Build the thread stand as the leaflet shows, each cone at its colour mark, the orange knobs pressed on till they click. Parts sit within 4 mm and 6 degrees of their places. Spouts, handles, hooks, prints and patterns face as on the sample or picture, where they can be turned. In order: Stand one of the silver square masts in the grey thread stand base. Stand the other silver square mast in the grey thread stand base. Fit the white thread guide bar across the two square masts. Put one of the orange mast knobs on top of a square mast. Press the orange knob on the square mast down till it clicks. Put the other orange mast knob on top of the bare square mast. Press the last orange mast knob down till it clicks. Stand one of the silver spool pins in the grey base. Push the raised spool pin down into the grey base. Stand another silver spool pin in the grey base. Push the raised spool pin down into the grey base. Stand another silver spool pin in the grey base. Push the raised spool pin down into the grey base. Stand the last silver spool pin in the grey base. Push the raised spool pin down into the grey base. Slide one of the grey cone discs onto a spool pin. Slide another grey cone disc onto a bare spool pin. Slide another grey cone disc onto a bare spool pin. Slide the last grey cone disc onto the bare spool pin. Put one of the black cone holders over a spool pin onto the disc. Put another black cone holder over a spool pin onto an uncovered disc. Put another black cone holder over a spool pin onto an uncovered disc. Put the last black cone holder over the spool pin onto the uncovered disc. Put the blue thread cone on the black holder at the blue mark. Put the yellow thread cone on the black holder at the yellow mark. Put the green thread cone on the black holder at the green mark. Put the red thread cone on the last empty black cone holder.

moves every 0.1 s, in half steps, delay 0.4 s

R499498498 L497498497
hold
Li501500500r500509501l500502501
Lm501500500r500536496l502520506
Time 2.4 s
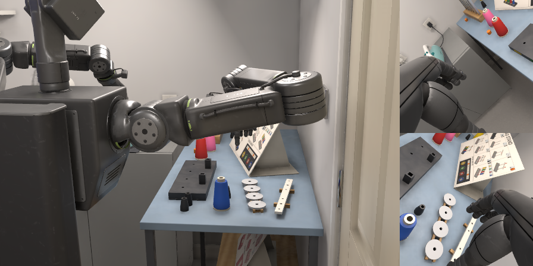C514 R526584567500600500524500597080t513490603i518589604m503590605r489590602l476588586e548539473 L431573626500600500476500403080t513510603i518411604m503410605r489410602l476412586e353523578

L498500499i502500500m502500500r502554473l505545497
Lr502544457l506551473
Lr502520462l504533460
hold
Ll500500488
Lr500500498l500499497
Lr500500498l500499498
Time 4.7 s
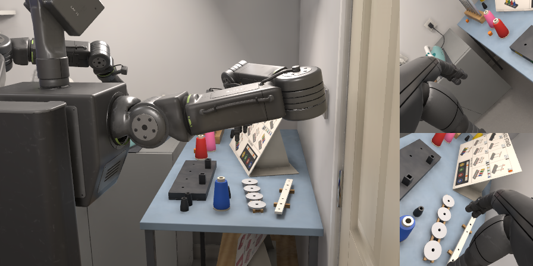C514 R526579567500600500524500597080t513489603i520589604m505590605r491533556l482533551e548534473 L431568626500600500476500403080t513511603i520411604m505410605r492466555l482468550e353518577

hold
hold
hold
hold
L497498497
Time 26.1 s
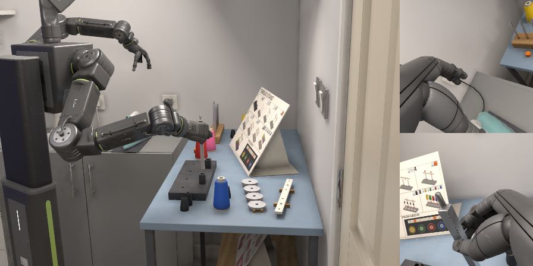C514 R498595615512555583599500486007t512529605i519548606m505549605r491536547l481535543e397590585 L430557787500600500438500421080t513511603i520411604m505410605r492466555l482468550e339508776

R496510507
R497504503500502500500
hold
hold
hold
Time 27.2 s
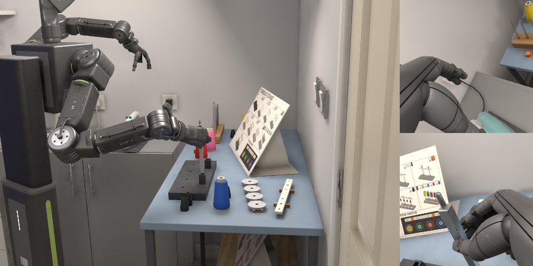C514 R497599619516555582598500481007t512529605i519548606m505549605r491536547l481535543e394592588 L430557787500600500438500421080t513511603i520411604m505410605r492466555l482468550e339508776

hold
hold
R498502499
hold
hold
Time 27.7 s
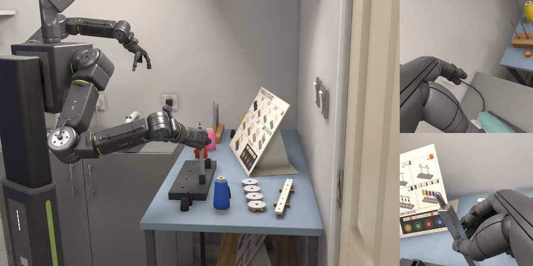C514 R497601619516555582598500481007t513529605i519548606m505549605r491536547l481535543e394593589 L430557788500600500438500421080t513511603i520411604m505410605r492466555l482468550e339508776

R499508498t504532483i497482491m499486492
R499516498502500501500t506542472i496476487m499480487
R499524498t507542471
R499532498501502502500t507542471i495476487
R499536498501502504500
R501538498501502504500i495475486
R501536496
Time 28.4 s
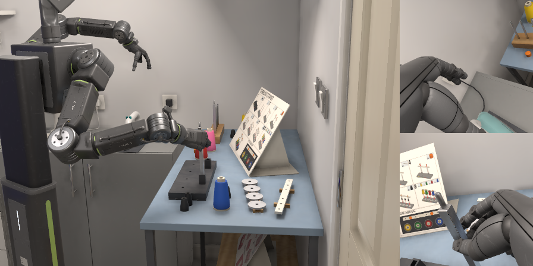C514 R497602619516554582598500481005t513530604i520547605m503548604r491536547l481535543e394593589 L429557788500600500438500421080t513511603i520411604m505410605r492466555l482468550e339508776

R501532498501502502500
R499524498501500502500
hold
hold
hold
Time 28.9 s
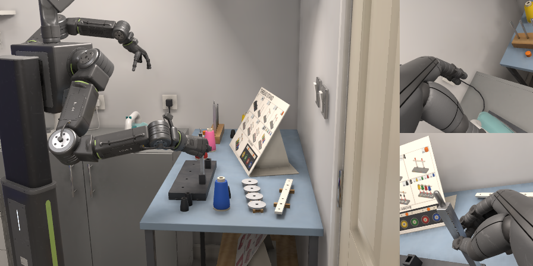C514 R498608619516554583598502480005t514530604i520548606m505548604r491536547l481535543e394595591 L429558788500600500438500421080t513511603i520411604m505410605r492466555l482468550e339508776

Rt504541472
hold
R498508499
R498506499
R499502498
R499500498502500501500
Rt501524490i497486495m499489495
R496498499t501500500i501500500m500499500
Rt501499500i500501500m500501500
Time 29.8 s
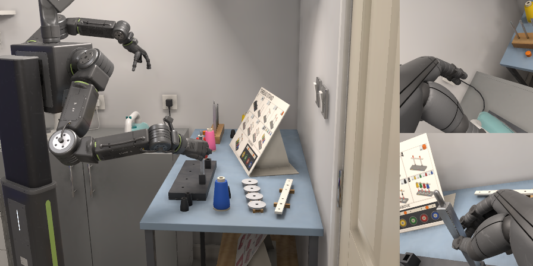C514 R498609618516553583598502480005t514530604i520548606m505549604r491536547l481535543e394595591 L429558788500600500438500421080t513511603i520411604m505410605r492466555l482468550e339508776

Rt501499500i500502500m501501500
R498498499t500499499i499502499m500502499
Rt500498499i500502499m500502499
Rt500492500i500508500m500509500r500499503l500499503
Rt499493500i500507500m500508500
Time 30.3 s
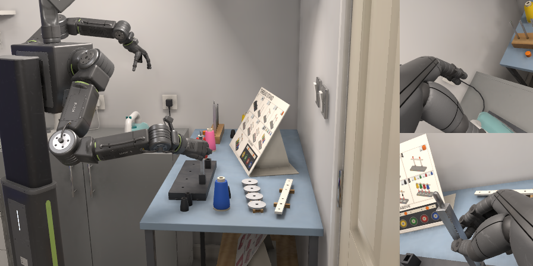C514 R498609618516552584598502480010t514527605i520550606m505550605r491536547l481535543e393595592 L430557787500600500438500421080t513511603i520411604m505410605r492466555l482468550e339508776

Rt499496500m500504501r500498506l501498505
Rt499499500r500500503l501499503
R497498497r500500503l500500502
R495496488l500500501
R492492475t500499500i500501500m500501500r500500502l500500501
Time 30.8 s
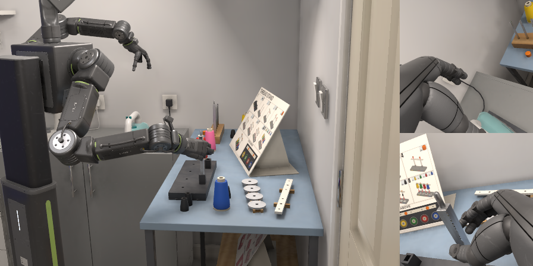C514 R498609618516552584598502480025t513520604i520557605m505559605r491535551l481534546e394595591 L430557787500600500438500421080t513511603i520411604m505410605r492466555l482468550e339508776

R488486455
R482480439i500501500l501500501
R469484440
R458490455500498500500r500499501
R444502493498496499500l500499501
